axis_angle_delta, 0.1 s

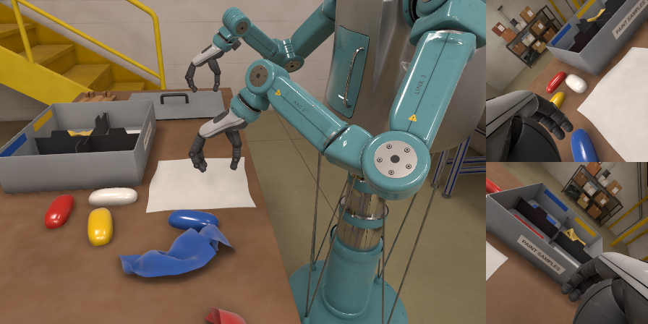R 483 -252 197, 0 0 -100, 100 -9 0, 51, tips 15 14 124, 21 80 125, 4 80 125. L 447 162 142, 0 0 -100, -99 11 0, 52, tips 15 -13 124, 21 -80 125, 4 -80 126. Base. Camera 446 830 510, -7 -88 -48, -100 8 0

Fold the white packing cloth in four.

right position: 0.4 3.8 -1.6; rotation: 0.00 0.00 1.00 2.0; gripper: 5.2; thumb: 0.0 0.0 0.0; index: 0.0 0.0 0.0; middle: 0.0 0.0 0.0
left position: 1.4 -1.8 -1.1; rotation: 0.00 0.00 1.00 3.0; gripper: 5.2; thumb: 0.0 0.0 0.0; index: 0.0 0.0 0.1; middle: 0.0 0.0 0.0
base: 0.0 0.0 0.0
